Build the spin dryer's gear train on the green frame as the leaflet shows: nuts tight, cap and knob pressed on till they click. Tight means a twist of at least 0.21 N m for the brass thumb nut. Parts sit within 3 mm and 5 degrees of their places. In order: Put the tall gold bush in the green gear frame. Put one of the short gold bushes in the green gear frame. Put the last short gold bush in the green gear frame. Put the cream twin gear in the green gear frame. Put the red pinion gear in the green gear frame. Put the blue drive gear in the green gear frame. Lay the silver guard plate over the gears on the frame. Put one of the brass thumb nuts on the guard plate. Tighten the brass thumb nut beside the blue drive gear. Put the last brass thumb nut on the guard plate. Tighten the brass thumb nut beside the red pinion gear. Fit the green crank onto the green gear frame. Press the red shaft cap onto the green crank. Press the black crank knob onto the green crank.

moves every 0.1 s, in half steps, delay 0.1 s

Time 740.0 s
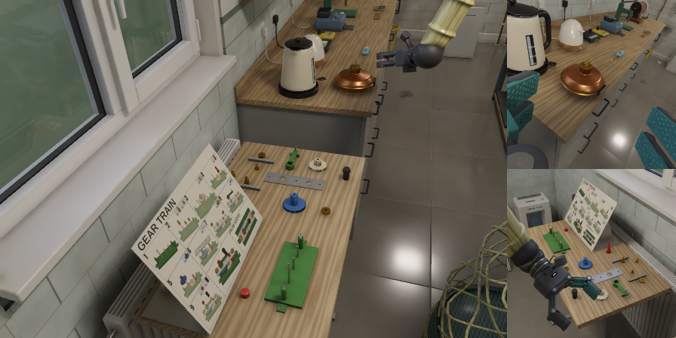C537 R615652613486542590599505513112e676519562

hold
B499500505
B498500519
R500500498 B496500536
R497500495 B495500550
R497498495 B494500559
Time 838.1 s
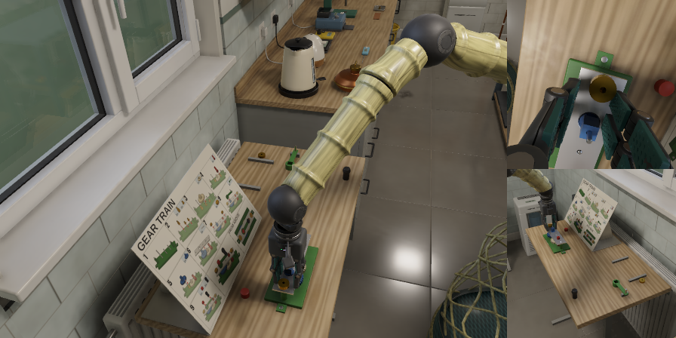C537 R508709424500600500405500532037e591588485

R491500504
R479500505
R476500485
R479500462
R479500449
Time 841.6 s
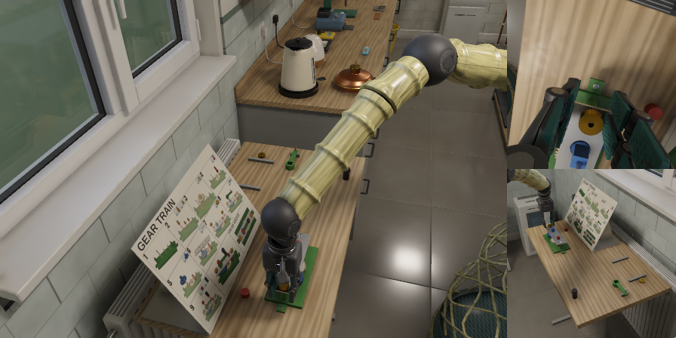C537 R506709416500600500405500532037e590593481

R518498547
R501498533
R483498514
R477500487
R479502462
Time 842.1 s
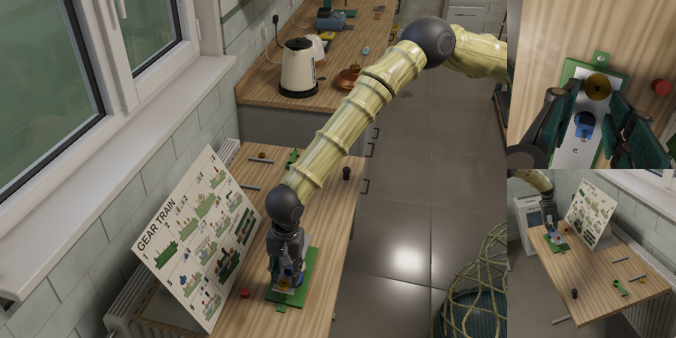C537 R506708424500600500405500532038e590591484

R479500451
R482500453500500502500e496538474
R499500467
R518500488
R525498513
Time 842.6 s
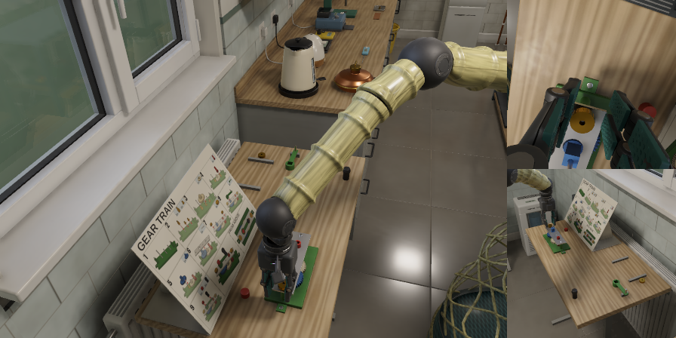C537 R503709414500600500405500532036e590597478

R522498536
R521498549
R520498547
R514498528
R506498509
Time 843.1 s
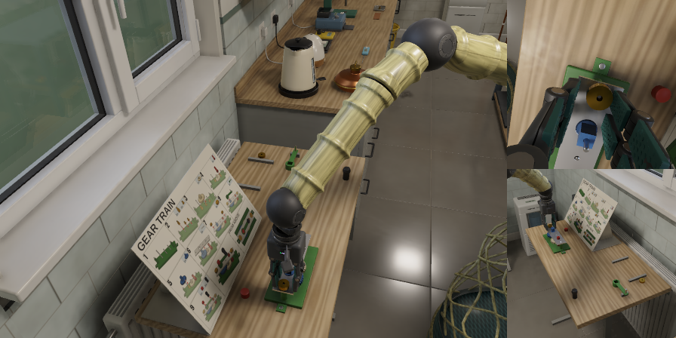C537 R508709424499600500405499532038e591588484

hold
R504500499
R502500500
R491500504
R480500504
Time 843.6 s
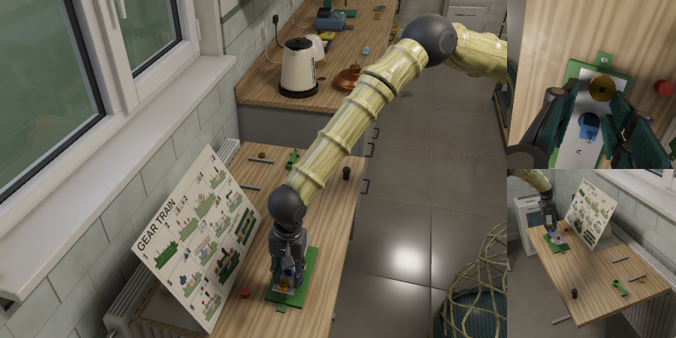C537 R508709424500600500405500532037e591588485

R476500485
R479500462e492538481
R479500451
R482500453
R498500462
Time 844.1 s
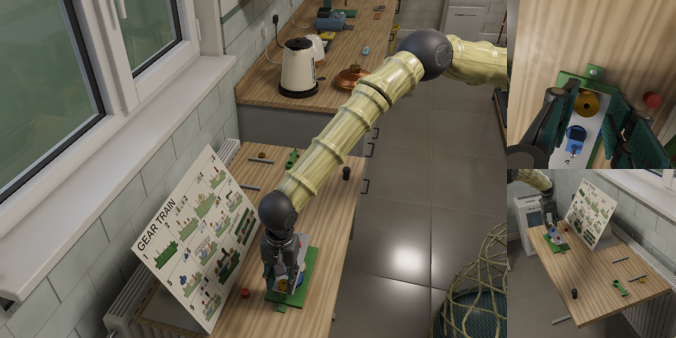C537 R503708418501600501405501531038e589598480

R516502480
R525500513
R521496540
R521498551
R519498549
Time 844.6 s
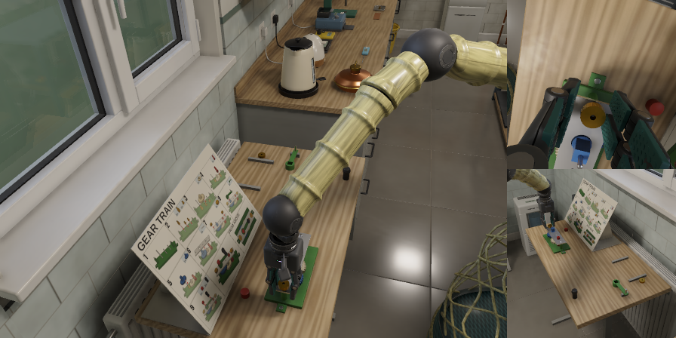C537 R507709419499600500405500532037e591590482

R502500536
R485500518
R477500487e489530494
R479500460e491538479
R479500449
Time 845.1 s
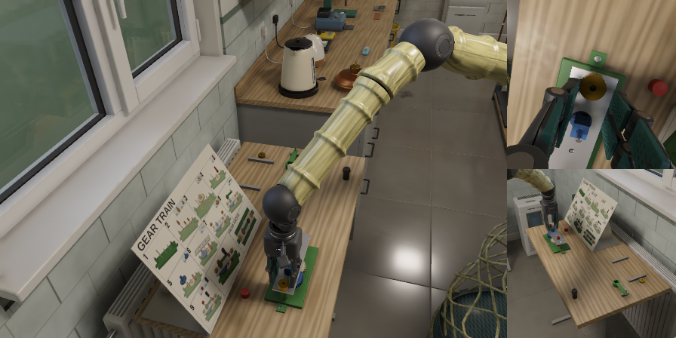C537 R505708422501600500405500531038e589593483

R482500453
R496500474
R511500504
R515500521498492500500
R511498524500484500500
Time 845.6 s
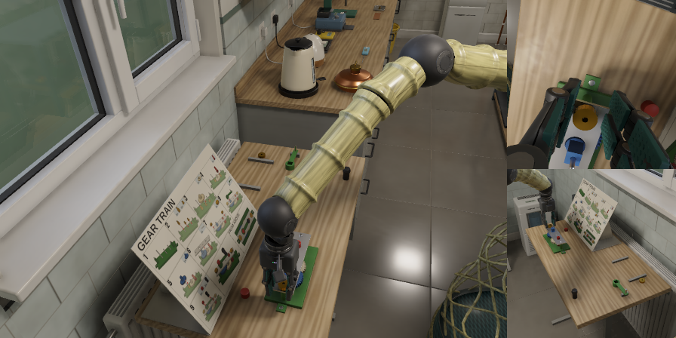C537 R504709417500600500405500531037e590595481

R505498513500476500500
R502500502500470500500e489504527
R500500500500480500500
hold
hold
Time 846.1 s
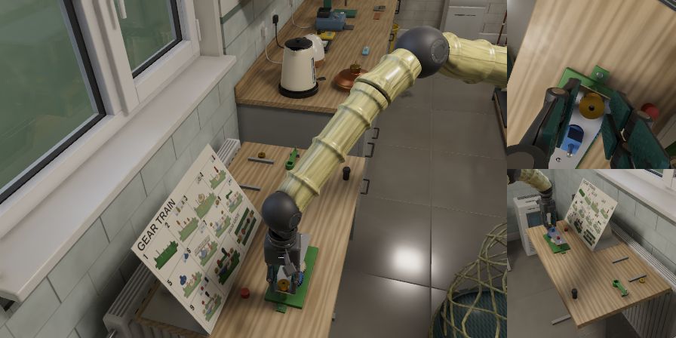C537 R505709419500600500401500512037e588594485

R502500498500500500477
hold
hold
hold
hold
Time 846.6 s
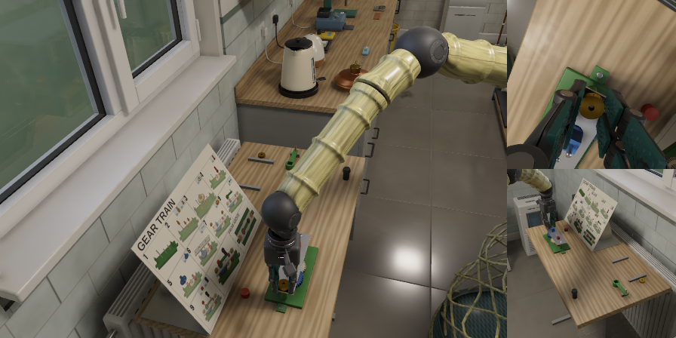C537 R505709419500600500401500512025e588594485

R500500502500512500500
R500500502500522500500
R500500502500528500500
R500500500500532500500
R500498500502532500500
